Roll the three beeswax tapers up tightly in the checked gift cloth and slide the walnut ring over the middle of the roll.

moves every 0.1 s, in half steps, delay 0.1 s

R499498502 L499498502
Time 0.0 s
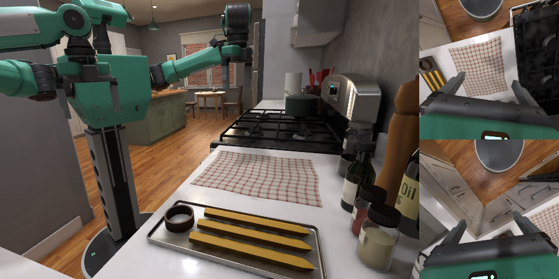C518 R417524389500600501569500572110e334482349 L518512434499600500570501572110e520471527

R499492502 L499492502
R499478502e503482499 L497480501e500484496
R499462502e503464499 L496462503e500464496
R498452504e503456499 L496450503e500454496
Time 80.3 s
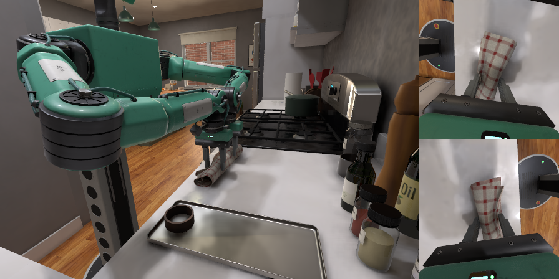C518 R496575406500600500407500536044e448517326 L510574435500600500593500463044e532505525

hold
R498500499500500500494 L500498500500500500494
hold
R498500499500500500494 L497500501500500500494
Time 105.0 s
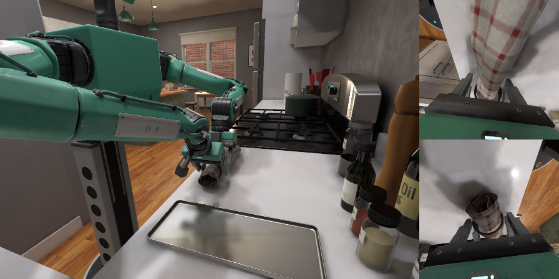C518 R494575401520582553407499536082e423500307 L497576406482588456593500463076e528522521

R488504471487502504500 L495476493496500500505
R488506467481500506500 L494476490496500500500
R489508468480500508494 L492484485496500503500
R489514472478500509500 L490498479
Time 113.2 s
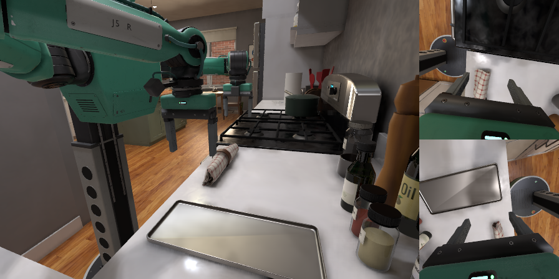C518 R483544362500600500407500537090e413473303 L523542464500600500593500463090e524489557

hold
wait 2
L498500499
hold
hold
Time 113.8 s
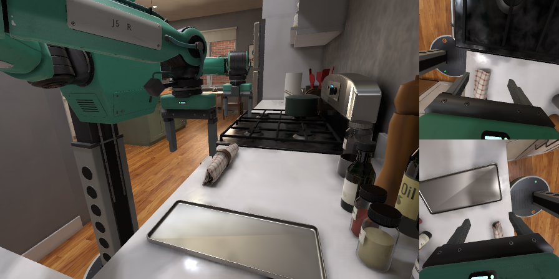C518 R483544362500600500407500537090e413473303 L523542464500600500593500463090e524489557

hold
hold
hold
hold
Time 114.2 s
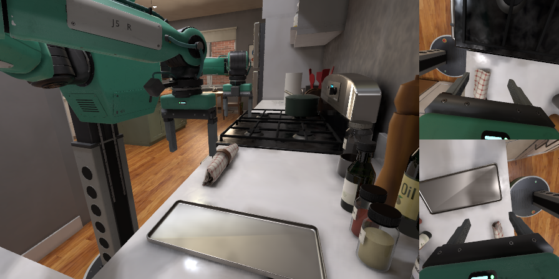C518 R483544362500600500407500537090e413473303 L523542464500600500593500463090e524489557

hold
hold
hold
hold
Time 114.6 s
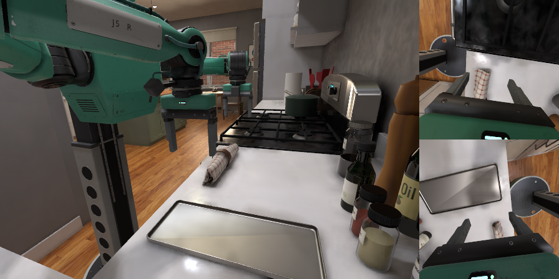C518 R483544362500600500407500537090e413473303 L523542464500600500593500463090e524489557

done
